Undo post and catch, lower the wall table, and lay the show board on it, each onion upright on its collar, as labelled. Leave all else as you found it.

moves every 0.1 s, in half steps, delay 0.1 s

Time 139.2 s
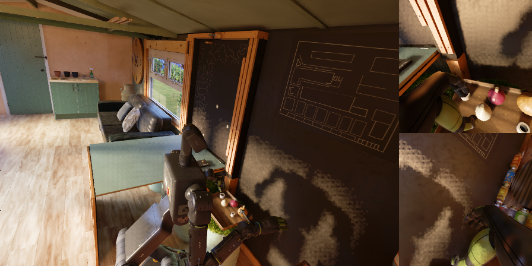C522 R630708460571562532565424503070t515504624i521589625m504590625r488590622l472592608e523734411 L577750587539591488462504408045t515483624i524423625m506423625r490460566l479461560e477735569

L555568442498516498500
L550572448498514498500
L545574453500514498500e522506479
L535562463500512498500e518504487
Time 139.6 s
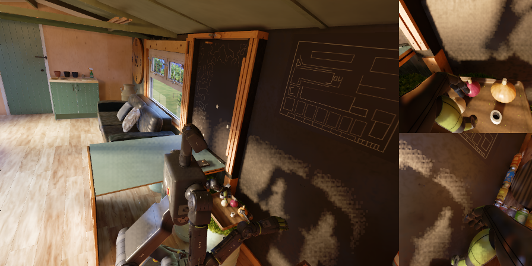C522 R630708460571562532565424502070t515504624i521589625m504590625r488590622l472592608e523734411 L589766574538591483451504413045t515483624i524423625m506423625r490460566l479461560e483737563

L522542475500508498500e514502488
L512524488e508502491
L505508497
hold
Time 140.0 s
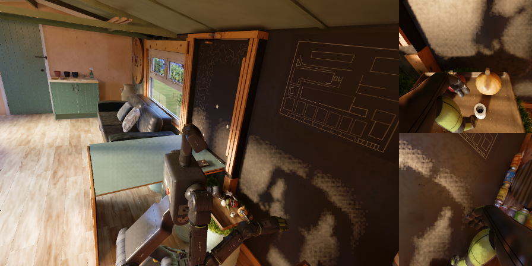C522 R630708460571562532565424503070t515504624i521589625m504590625r488590622l472592608e523734411 L594774570537591482446505416045t515483624i524423625m506423625r490460566l479461560e485737562

hold
hold
hold
L495500503
hold
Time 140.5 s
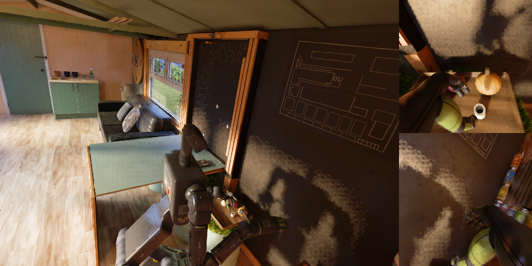C522 R630708460571562532565424502070t515504624i521589625m504590625r488590622l472592608e523734411 L594774570538591482447505416045t515483624i524423625m506423625r490460566l479461560e485737562

hold
hold
L507508495
L516520489
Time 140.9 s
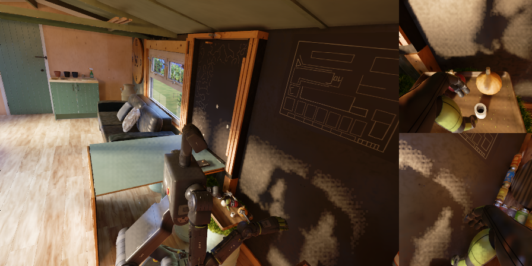C522 R630708460571562532565424503070t515504624i521589625m504590625r488590622l472592608e523734411 L594775570538591482447505416045t515483624i524423625m506423625r490460566l479461560e485737561

L521532483498500500500
L521540481e523498498
L514540488e516496513
L505532497e508498512
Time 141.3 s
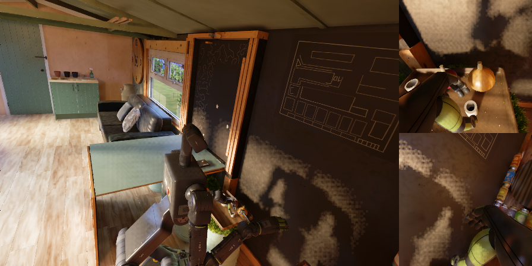C522 R630708460571562532565424502070t515504624i521589625m504590625r488590622l472592608e523734411 L599783567538591481447505416045t515483624i524423625m506423625r490460566l479461560e490737561

L498522500e502500502
L498512500e500500498
L500506500e500500498
Le500500498
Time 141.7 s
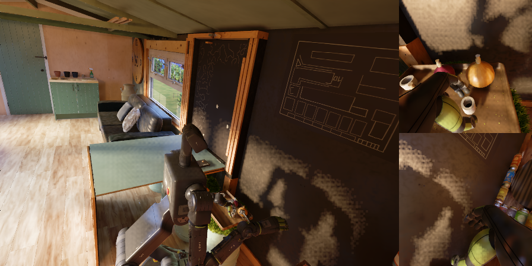C522 R630708460571562532565424502070t515504624i521589625m504590625r488590622l472592608e523734411 L598787567538591481447505415045t515483624i524423625m506423625r490460566l479461560e490737561

hold
Lt500495500i500505500m500505500
hold
Lt500495500i500505500m500505500
Lt500496500i500505500m500505500
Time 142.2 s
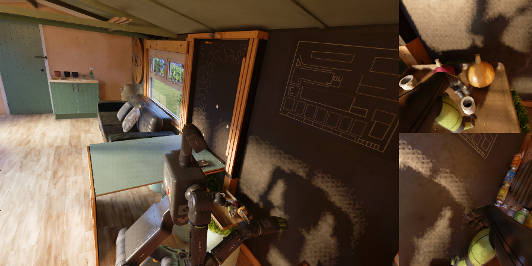C522 R630708460571562532565424503070t515504624i521589625m504590625r488590622l472592608e523734411 L599787567538591481447505415037t515480624i524427625m506427625r490460566l479461560e490737561

Lt500496500i500505500m500505500
Lt500496500i500505500m500505500
Lt500496500i500505500m500505500
Lt500496500i500505500m500505500
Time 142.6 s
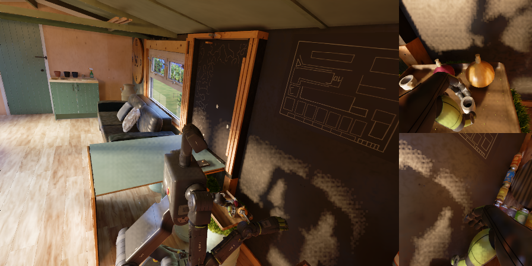C522 R630708460571562532565424502070t515504624i521589625m504590625r488590622l472592608e523734411 L599787567538591481447505415027t515475624i524433625m506433625r490460566l479461560e490737561

Lt500498500i500505500m500505500
Lt500496499i499501499m500501499
Lt500490498i499502499m500503498r500500498l500500498
Lt501484496i499504498m500505497r500500497
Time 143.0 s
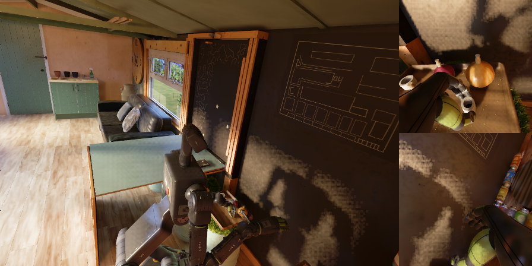C522 R630708460571562532565424502070t515504624i521589625m504590625r488590622l472592608e523734411 L599787567538591481447505415024t515475625i524435625m506435625r490460566l479461560e490737561

Li499506499l501500497
Lt501486496i499508498m500508497r500500497
Lr500500497l501499497
Lt501491498i499505499m500506499r500500497
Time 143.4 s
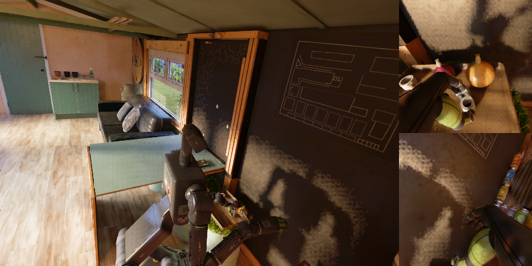C522 R630708460571562532565424502070t515504624i521589625m504590625r488590622l472592608e523734411 L599787567538591481447505415022t515472624i524435625m506435625r490460562l479461557e490737561

Lr500500497l500500498
Lr500500497l500500498
Ll500500498
hold
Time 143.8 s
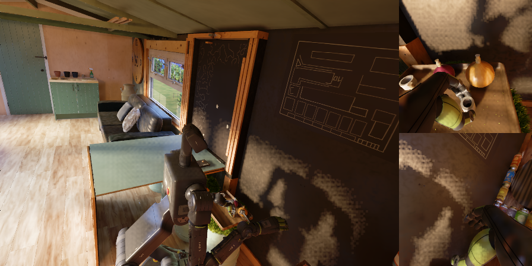C522 R630708460571562532565424502070t515504624i521589625m504590625r488590622l472592608e523734411 L599787567538591481447505415023t515473624i523435625m506435626r490460559l479460554e490737561

L500500498m500505498r500499498l500499498
hold
hold
Lr499499499l500499499
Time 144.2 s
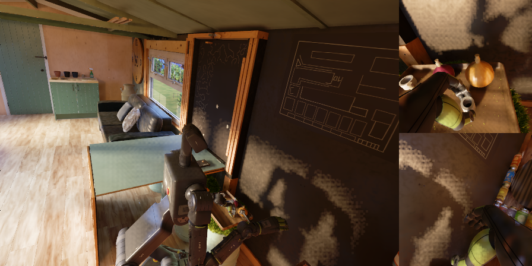C522 R630708460571562532565424502070t515504624i521589625m504590625r488590622l472592608e523734411 L599787566538591481447505415023t515473624i523435625m506435626r490459557l478459551e490737560

hold
L498494502
L498484502r500498500
L500466502
L500448502
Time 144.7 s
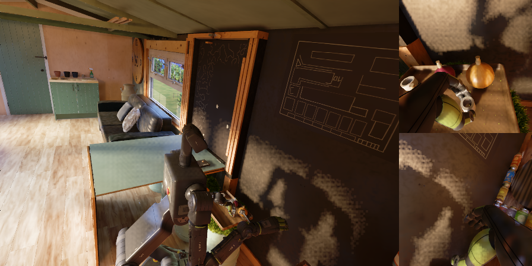C522 R630708460571562532565424502070t515504624i521589625m504590625r488590622l472592608e523734411 L598783566538591481447505415023t515473624i523435625m506435626r490457556l478458551e490737561

L494432513
L485422528500496500500
L476416545500492500500e486490536
L470414556500490500500t501488497m500506497
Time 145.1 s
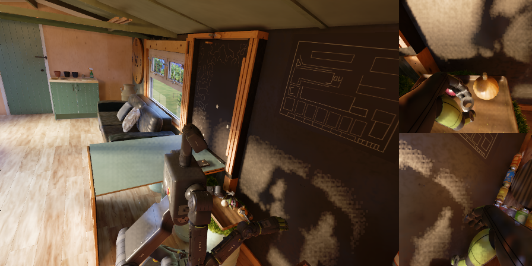C522 R630708460571562532565424502070t515504624i521589625m504590625r488590622l472592608e523734411 L595767572539591482449505414023t515473624i523435625m506435626r490457556l478458551e488736566

L466416565500490500500t501487497i500506498m500507497
L464422569500490500500t501486496i499507498
L463432575500488500500
L460442578500486500500e480480543
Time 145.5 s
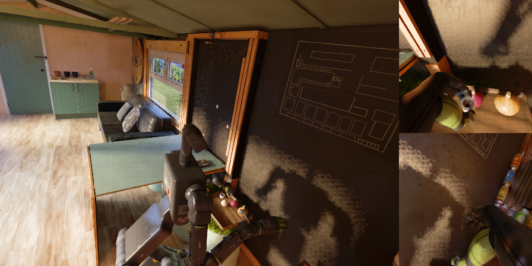C522 R630708460571562532565424503070t515504624i521589625m504590625r488590622l472592608e523734411 L588750587540590485457505410022t515473624i524436625m507435625r490457556l478458551e484733575

L455452584500486502500t501488497i499505499r500500499
L452460589500486502500t500490498i500504499m499505498
L452468593500484500500
L449472595500484500500
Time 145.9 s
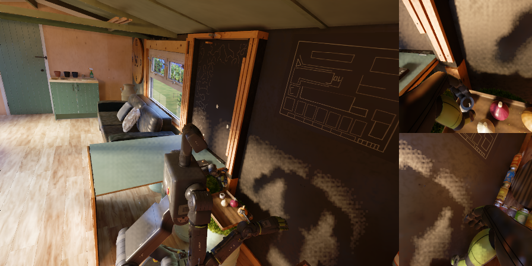C522 R630708460571562532565424503070t515504624i521589625m504590625r488590622l472592608e523734411 L577741606541590490467504406022t515473624i524436625m506435625r490457556l478458551e477728584

L449474595502484500500t501490498e464474534
L449478597502482500500e466472533
L449482597500482500500
L449486597500484500500
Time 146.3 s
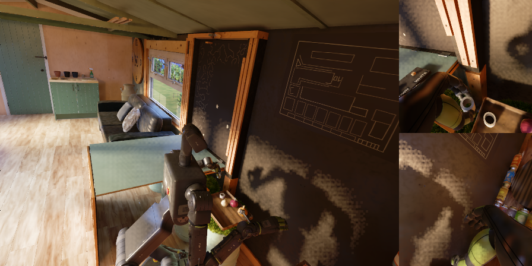C522 R630708460571562532565424503070t515504624i521589625m504590625r488590622l472592608e523734411 L565735630543590495481504402022t515473624i524436625m506435625r490457556l478458551e469722590

L449490597502484502500
L449492597502482502500
L449496597500482500500
L449498597502482500500e484478520
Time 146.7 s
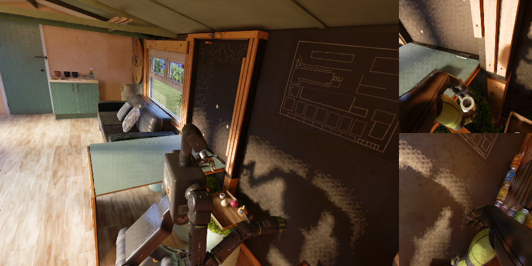C522 R630708460571562532565424503070t515504624i521589625m504590625r488590622l472592608e523734411 L555734649543590500492504400022t515473624i524436625m506435625r490457556l478458551e465718594

L449498595502484500500
L450498593502484500500t502488497i499505499m500506498
L452502591500484502500t502490498i499504499
L455502588500484502500t501489497
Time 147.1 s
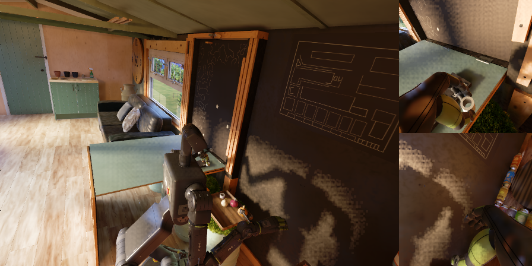C522 R630708460571562532565424503070t515504624i521589625m504590625r488590622l472592608e523734411 L544735670542591505504504400022t516473624i524436625m506435625r490457556l478458551e464714598

L455500584502484500500t501488497i499505498
L458502580502486500500t501486496i499506498m500507497
L461502576502486500500i499507498
L462502571502486500500e512476524
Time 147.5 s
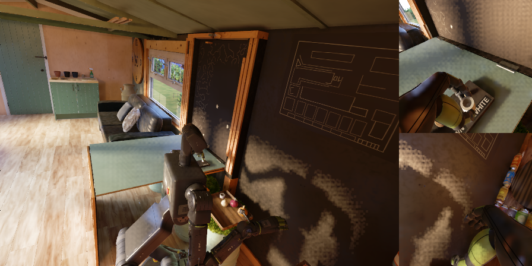C522 R630708461571562532565424503070t515504624i521589625m504590625r488590622l472592608e523734411 L534735689541590510515504401022t516473624i524436625m506435625r490457556l478458551e467709603

L470500558502488500500
L479498539
L488498520502496502500t500488497i499505499m500506498
Lt500491498i499504499m500505499
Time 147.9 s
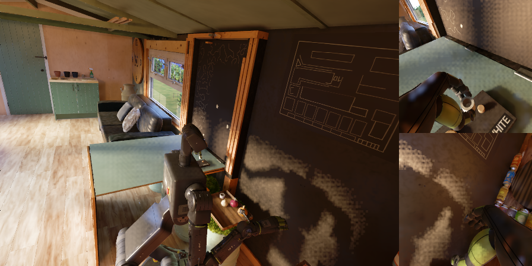C522 R630708461571562532565424503070t515504624i521589625m504590625r488590622l472592608e523734411 L529736699540591513520504402022t516473624i524436625m506435625r490457556l478458551e468706606

hold
hold
L500498498m500506498
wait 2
L503496496
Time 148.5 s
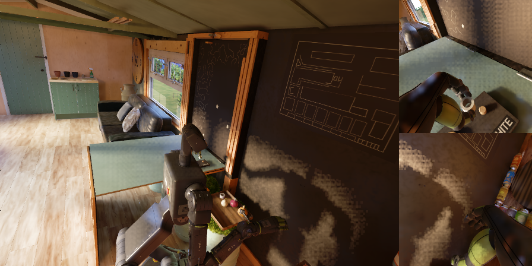C522 R630708460571562532565424503070t515504624i521589625m504590625r488590622l472592608e523734411 L529736699540591513521505402022t515473624i524436625m506435626r490457556l478458551e469706606

hold
hold
hold
L504502499
L510506500
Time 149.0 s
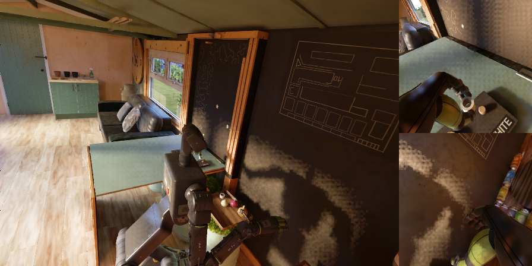C522 R630708460571562532565424503070t515504624i521589625m504590625r488590622l472592608e523734411 L529736698540591513521505402022t515473624i524436625m506435626r490457556l478458551e469706606

L520514501
L528520501500500498500
L532522501
L528522503
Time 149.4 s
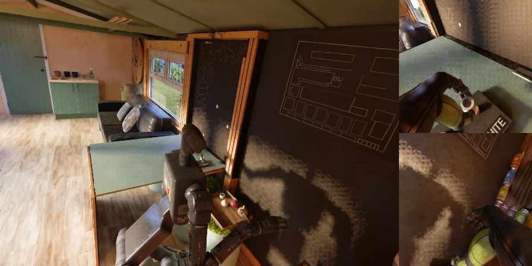C522 R630708460571562532565424503070t515504624i521589625m504590625r488590622l472592608e523734411 L534741699541590513521504402022t515473624i524436625m506435626r490457556l478458551e474707606

L516520501
L505516497
L498512498
L498514498t501490498
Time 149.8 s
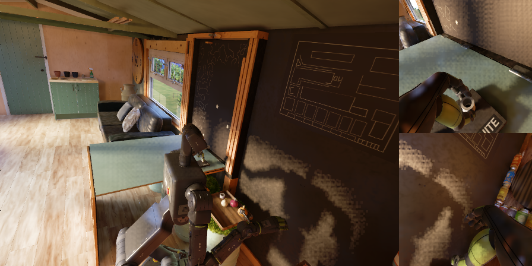C522 R630708460571562532565424503070t515504624i521589625m504590625r488590622l472592608e523734411 L536744700541590513521505402022t515473624i524436625m506435625r490457556l478458551e477708606

L498514498t501488497i499505498m499507497
Lt501490498i500504499m499506498
L500502498t501488497i500504499
Lt501487497i499505499m500506498
Lt501485496m500507497
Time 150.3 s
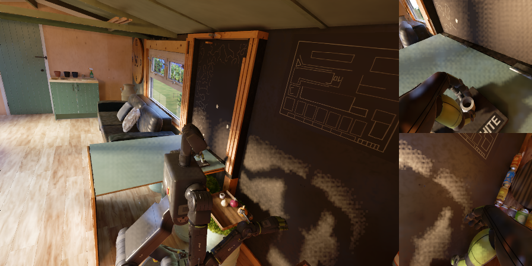C522 R630708460571562532565424503070t515504624i521589625m504590625r488590622l472592608e523734411 L536746700541590513521505402022t515473624i524436625m506435625r490457556l478458551e477708605

hold
Lt501489497i500504499m500505498
Lt500496500i500501500m500502500
Lt500501500i500499500m500499500
Lt500503500i500497500m500497500
Lt500505500i500495500m500495500
Lt500509500i500490500m500489500r500502504l500502504
Lt500506500m500492500l500501503
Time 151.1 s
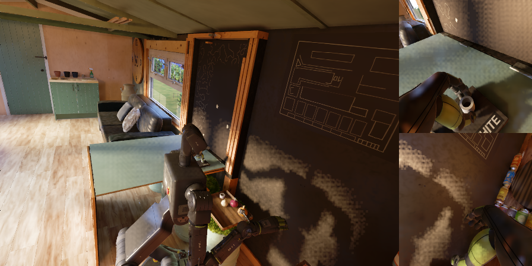C522 R630708461571562532565424503070t515504624i521589625m504590625r488590622l472592608e523734411 L536747700541590513521505402033t515479625i524430625m506429625r490458556l478459551e477708605

Lr500502507l501502506
L500496498m501499500l501501503
Lr500500504l500500502
L500494498r500500502l500500502
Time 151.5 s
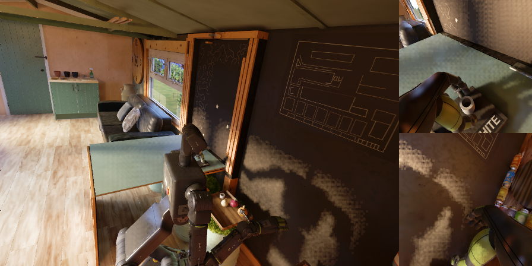C522 R630708460571562532565424503070t515504624i521589625m504590625r488590622l472592608e523734411 L536747699541590513521505402042t515482624i524425625m506425625r490460563l479460556e477708605

L498484498r500500502
L494468497t500506500i500494500m500494500r500500502
L494452489500504500500t500510500i500490500m500490500l500500502
L500444476500510502500
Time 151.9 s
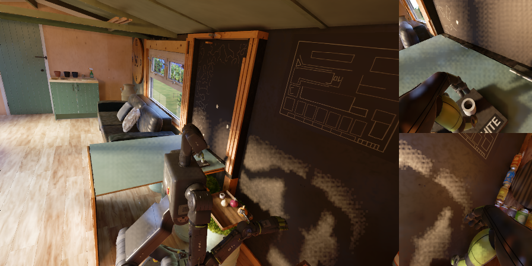C522 R630708461571562532565424503070t515504624i521589625m504590625r488590622l472592608e523734411 L536741699541590513520505402052t515487625i524420625m507419625r490460566l478461558e475707606

L524456445501522504500t500505500
L549474417501536504500e467504490
L562488401501542504500e471506489
L564494399501544504500
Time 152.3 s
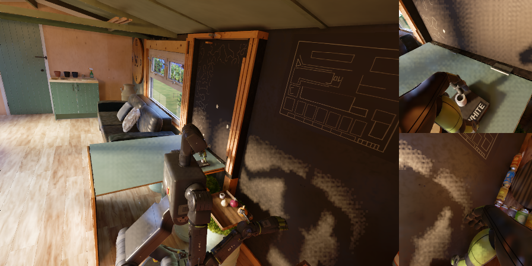C522 R630708460571562532565424503070t515504624i521589625m504590625r488590622l472592608e523734411 L544734683540592505497506400062t515492625i524415625m507415625r490459566l478461560e468708604

L566504400499546504500
L566512400499544504500
L564528401501542504500
L561542407501542504500
